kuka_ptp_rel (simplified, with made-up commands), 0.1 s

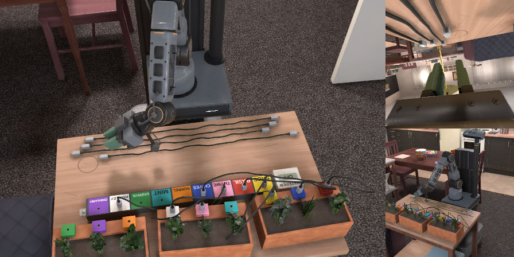R joints 11 12 126 -74 59 -50, 408 -226 844, 1 -84 -55, 100 1 0, 24. Torso joints 307. Base. Camera 1196 -68 1886, -61 7 -79, 11 99 0

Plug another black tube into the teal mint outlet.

PTP_REL {A1 0.69, A2 0.76, A3 0.12, A4 -1.01, A5 -0.64, A6 0.89}
